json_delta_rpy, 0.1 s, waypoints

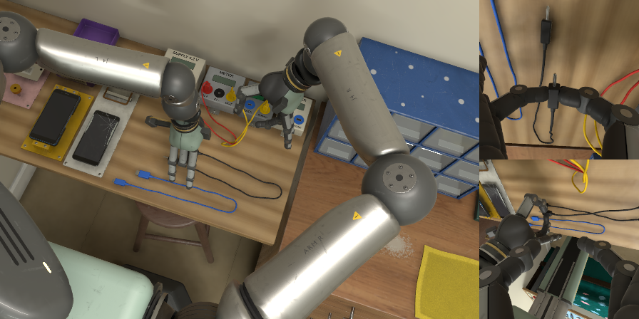R 556 -185 215, -25 43 -87, -6 -90 -43, 40, tips 0 -30 145, 23 103 129, 0 28 146, -23 103 129. L 498 -70 60, 0 -10 -100, 100 1 0, 7, tips 0 8 128, 23 -83 143, 0 -17 129, -23 -89 140. Base. Camera 76 -232 1126, 38 4 -92, 31 -95 9

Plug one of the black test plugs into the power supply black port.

{"right": {"position": {"x": 0.3, "y": 3.2, "z": 0.0}, "rotation": {"roll": -0.3, "pitch": 0.1, "yaw": -0.3}, "thumb": {"thumb_x": 0.0, "thumb_y": -0.4, "thumb_z": 0.1}, "index": {"index_x": 0.0, "index_y": -0.7, "index_z": 0.5}, "middle": {"middle_x": 0.0, "middle_y": 0.7, "middle_z": 0.1}, "ring": {"ring_x": 0.0, "ring_y": -0.6, "ring_z": 0.5}}, "left": {"position": {"x": 5.0, "y": 13.5, "z": 26.0}, "rotation": {"roll": -14.0, "pitch": 0.4, "yaw": -0.1}, "grip": 0.00, "thumb": {"thumb_x": 0.0, "thumb_y": -9.9, "thumb_z": -7.5}, "index": {"index_x": 0.0, "index_y": 1.9, "index_z": 1.5}, "middle": {"middle_x": 0.0, "middle_y": 16.8, "middle_z": -8.7}, "ring": {"ring_x": 0.0, "ring_y": -0.1, "ring_z": 0.0}}, "base": {"forward": -0.1, "left": -0.2, "turn_left": 0.0}}
